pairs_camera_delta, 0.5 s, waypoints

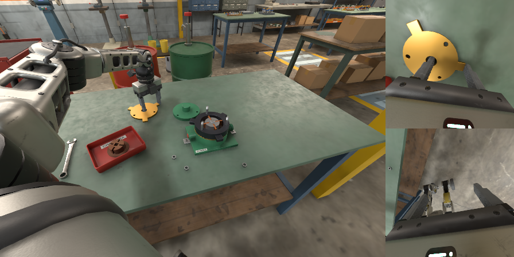R 347 118 173, 0 73 68, 83 38 -41, 110. L -190 -108 713, 0 73 68, 70 -49 52, 71. Base. Head 34 43. Camera 1271, 0 -73 -68

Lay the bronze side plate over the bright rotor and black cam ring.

R: position x=+1 y=+0 z=+0 rotation rx=+0.0 ry=+0.0 rz=+0.0 | L: position x=+2 y=-26 z=-25 rotation rx=-0.1 ry=+0.1 rz=+0.0 grip=-40 | base forward=+0 left=+0 turn_left=+0.0
